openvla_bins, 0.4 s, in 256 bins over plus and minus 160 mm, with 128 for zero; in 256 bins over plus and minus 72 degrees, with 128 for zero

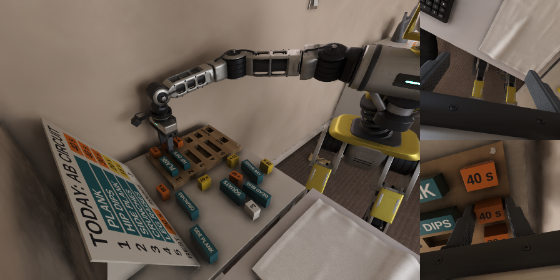R -161 23 767, 0 80 60, -64 -46 61, 44. L 438 103 215, 0 80 60, -84 -33 44, 110. Base. Camera 521, 0 -80 -60

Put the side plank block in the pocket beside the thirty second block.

128 114 117 128 128 128 102 128 128 128 128 128 128 255 128 128 128
